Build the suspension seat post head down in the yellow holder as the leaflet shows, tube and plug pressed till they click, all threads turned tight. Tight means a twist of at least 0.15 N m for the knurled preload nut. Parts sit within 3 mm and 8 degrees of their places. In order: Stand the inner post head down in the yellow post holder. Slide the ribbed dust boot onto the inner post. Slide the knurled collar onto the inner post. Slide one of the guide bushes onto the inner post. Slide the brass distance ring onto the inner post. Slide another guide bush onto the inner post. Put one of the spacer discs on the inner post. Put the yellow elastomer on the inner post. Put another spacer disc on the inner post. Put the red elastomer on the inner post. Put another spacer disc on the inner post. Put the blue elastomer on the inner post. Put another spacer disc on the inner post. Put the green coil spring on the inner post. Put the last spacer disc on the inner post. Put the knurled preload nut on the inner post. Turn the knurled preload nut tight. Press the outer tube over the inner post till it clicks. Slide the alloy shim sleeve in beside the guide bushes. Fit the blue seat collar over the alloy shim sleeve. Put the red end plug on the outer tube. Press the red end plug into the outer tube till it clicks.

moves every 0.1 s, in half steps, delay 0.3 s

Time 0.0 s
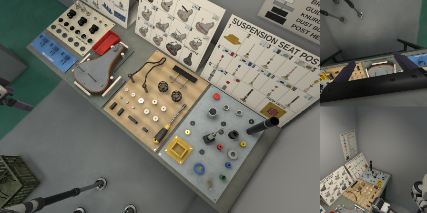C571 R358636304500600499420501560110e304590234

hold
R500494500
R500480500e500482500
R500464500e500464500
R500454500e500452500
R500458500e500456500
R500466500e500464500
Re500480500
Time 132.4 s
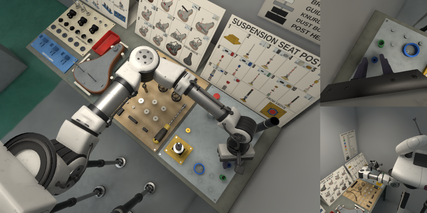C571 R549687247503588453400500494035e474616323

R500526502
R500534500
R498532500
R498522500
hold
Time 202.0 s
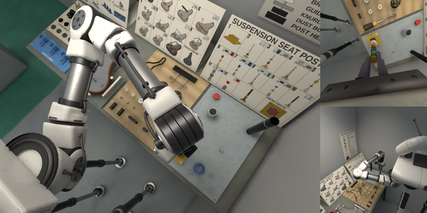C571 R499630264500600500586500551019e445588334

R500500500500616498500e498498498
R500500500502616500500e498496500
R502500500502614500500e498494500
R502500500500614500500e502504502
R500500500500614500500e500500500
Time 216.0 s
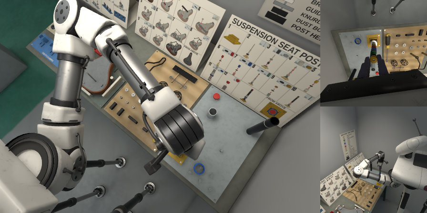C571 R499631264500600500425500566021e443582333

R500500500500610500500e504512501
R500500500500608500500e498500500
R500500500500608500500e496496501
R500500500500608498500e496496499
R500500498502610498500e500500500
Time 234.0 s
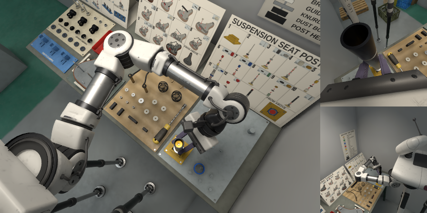C571 R497648262438570466452500588029e459610332

R502512500
hold
hold
R500502498
R500496498
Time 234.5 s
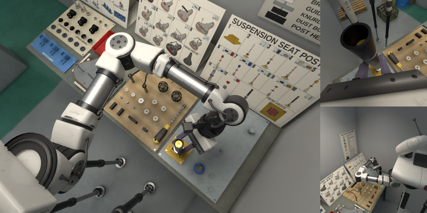C571 R497651263437570466452500588029e459611332

R500488498
R502484500
R502486500
hold
hold
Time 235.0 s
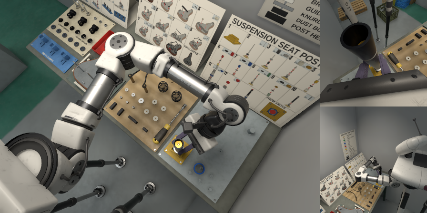C571 R497649262438570466452500588029e459610332

hold
R500506500
R500512500
R502516500
R502514500
R502516500
R502518500
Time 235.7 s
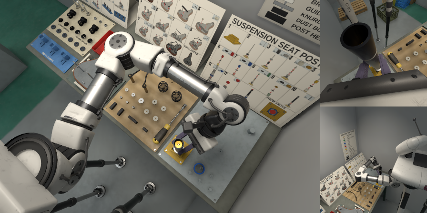C571 R497650262438570466452500588029e459611332

R502520500
R500516498
R500508498
R500500498
R500492498
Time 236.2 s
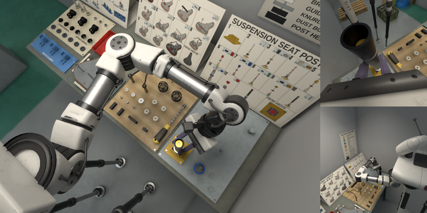C571 R497651263437570466452500588029e459611332

R500486498
hold
R502492500
hold
hold
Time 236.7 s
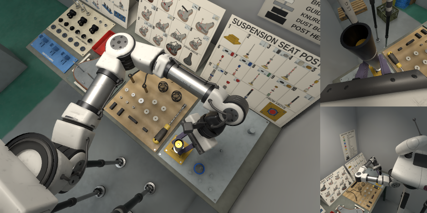C571 R497650262437570466452499588029e459610332

hold
R502502500
R502508500
R502508500
R502506500500500498514
Re496450503
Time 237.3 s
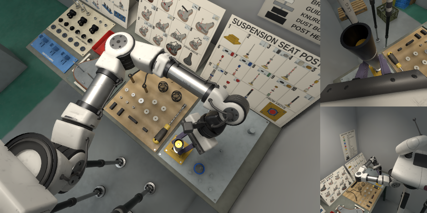C571 R497650262437570466452499588029e459611332

Re496450503
hold
hold
hold
hold
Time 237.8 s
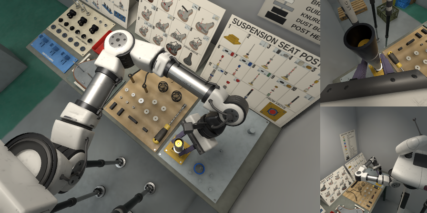C571 R497651262438570466452499588043e459605332

hold
hold
R507502505500496500505
R516502511500490500500
R533504523500480500500
R545506533498472500500
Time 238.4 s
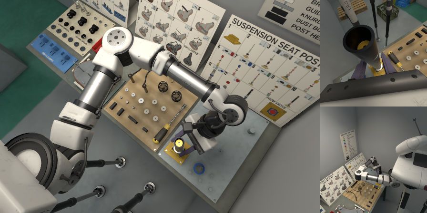C571 R498651263438571466451500587043e459605332

R552510541498466502500
R557512545498464502500
R557512547500462500500e487506506
R555514547500462500500e487502506
R553516547498460500500
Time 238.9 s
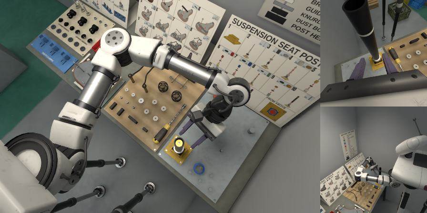C571 R509653271447569451432500573048e456608333

R553520545498460500500
R551524546498462500500
R547528546500462500500
R545532545500460500500e487514504
R543538545498460500500e487514504
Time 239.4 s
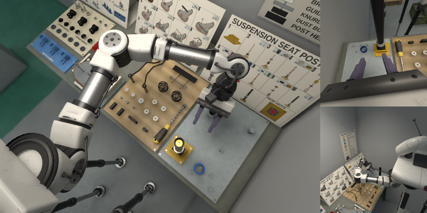C571 R523657283467568435411500546048e453611334

R539544546498462500500e484524503
R535548547498462500500e478532502
R530552541500464498500e476532502
R523554537500468498500e476532502
R515544526500476500500e484520503
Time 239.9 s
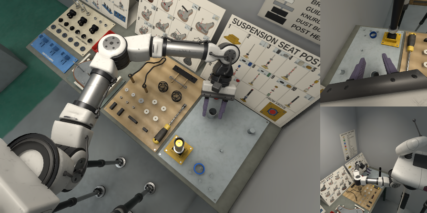C571 R533667294490567427401499513048e450616335

R507528515500484500500e488514502
R503514506
hold
hold
hold
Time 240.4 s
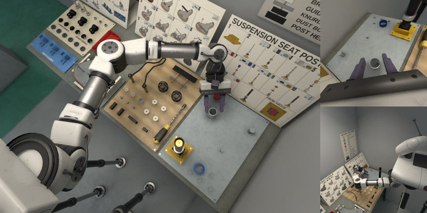C571 R537677300504567426400500494048e446622335

R500510500
R502520498
R502536498
R502546498
R500542498
R500530500
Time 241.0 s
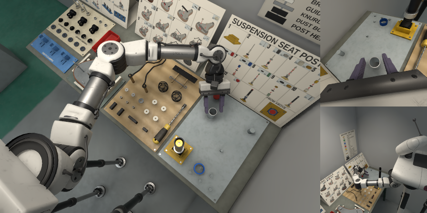C571 R537679300504567426400500495048e446624335

hold
R500506500
hold
R500500500500500500460
R500498500500500500460
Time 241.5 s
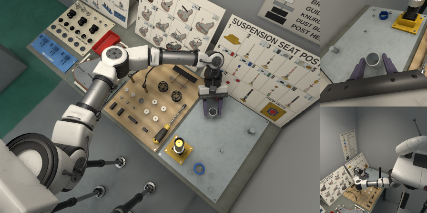C571 R537687300504567426400500495048e447628334

R500498500500500500460
R500500500500500500460
R500500500500500500466
hold
hold
hold
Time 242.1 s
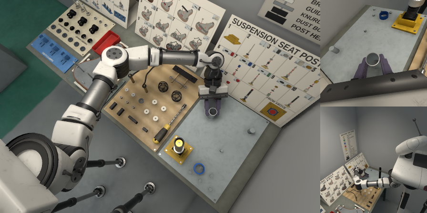C571 R537687300504567426400500495033e447628334

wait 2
R500488500e496486503
R500472500
R500448500
R497428496
R486410490500502500500e478454512
R472402481500504500500e470448514
R460402471500508500500e464448513
R455406463498510500500e465448510
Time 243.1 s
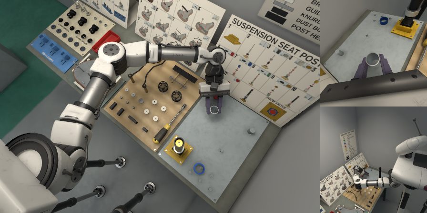C571 R536675299504567426400500495033e445620336

R455406463498508500500
R457404467498506500500
R464400468
R468398469e474450501
R470400467e473444499
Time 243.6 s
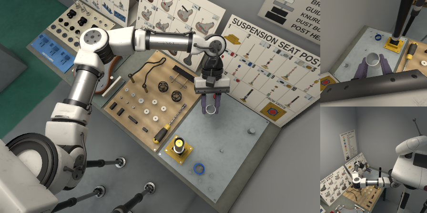C571 R526651292500567426400500500033e435607338

R467402463498498500500
R462408456498496500500
R456418447498494500500e465478498
R448432436500494500500e459492499
R441446431500494500500
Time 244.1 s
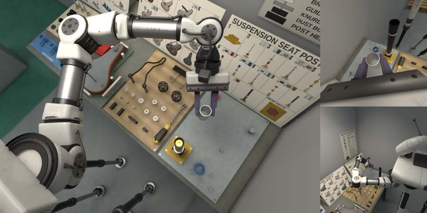C571 R518626283500567426400500500033e428594338

R441466431
R446484437498498500500e467508500
R461498452e482526503
R476504470e493532505
R489504486
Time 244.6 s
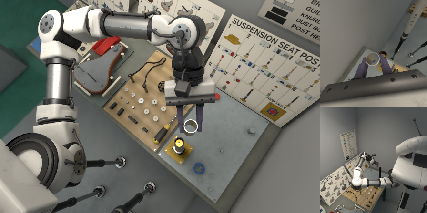C571 R504612267503568426400500496033e418592337

hold
hold
hold
R501504506
R501508508
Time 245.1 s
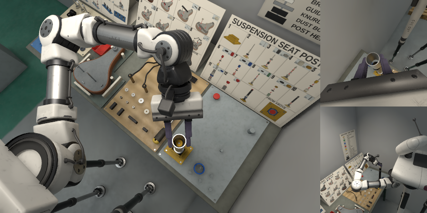C571 R499612261503567426400500495033e417596338

R501508506
R500506502
R500506500
R500506500
R500506500
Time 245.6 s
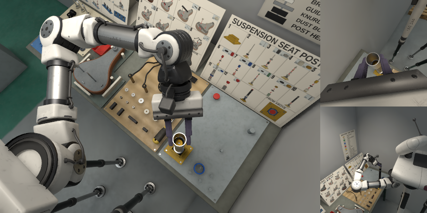C571 R499614262503567426400500496033e417597338

R500508500
hold
hold
hold
R500512500
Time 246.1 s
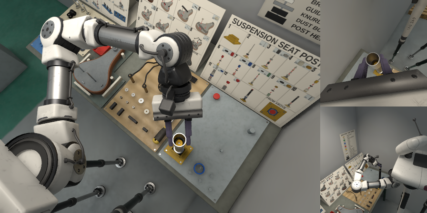C571 R499615262503567426400500496033e416598338

R500526500
R500546500
R500560502
R500570500
R500572500
R500574500e492524499
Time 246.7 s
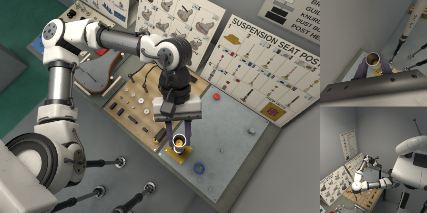C571 R499622262503567426400500495033e416603338

R498574500
R500572502
R500572502
R500574500
R500574500
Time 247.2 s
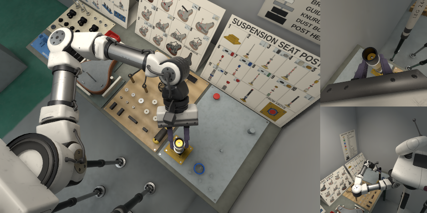C571 R499640262503567426400500496033e414611338

R500570500
R500566500e497524496
R498552500
R498536500
R500518500
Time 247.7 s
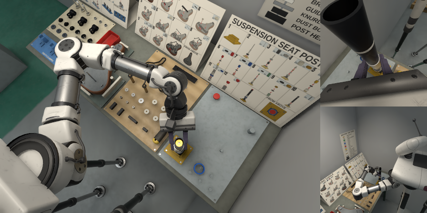C571 R499659262503567425400500496033e413620337

hold
hold
R500500500500498500515
hold
hold
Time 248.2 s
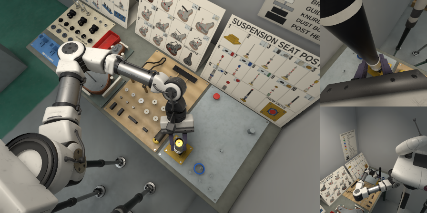C571 R499665262503567426400500495033e413622337

hold
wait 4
R499500514500504500510
R499502531500506500500
R505506552500514500500
R515512562500520502500
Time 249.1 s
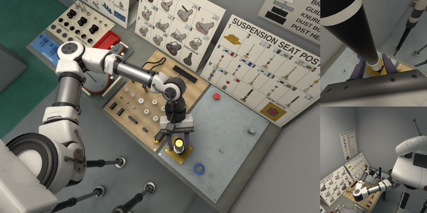C571 R499665262504567426400500495048e412622337

R536518552500524500500
R554522531500526500500
R570526495502524500500e609504498
R577526466502522500500e618506491
R571526432502516500500e611510484
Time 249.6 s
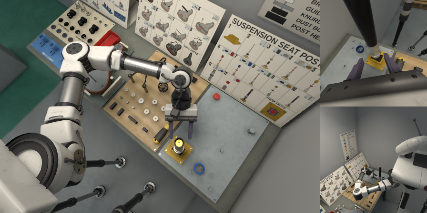C571 R504668274493566426400500510058e423624337

R557526408500512500500e598516478
R534528394500508500500
R513532392500506500500
R495544407
R487552429500502498500
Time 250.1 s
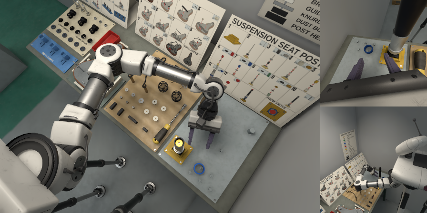C571 R520675261480567428403500526058e449627333

R489548459e510520490
R494538481e507514493
R499522496500500500500
hold
hold
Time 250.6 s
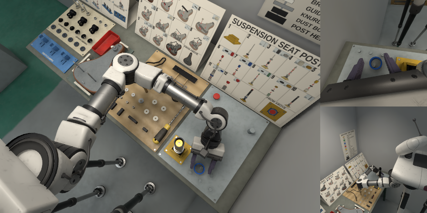C571 R519686242479567429404500529058e455633330

hold
R500512502
R500526502
R500532502
R500530500
R500518500
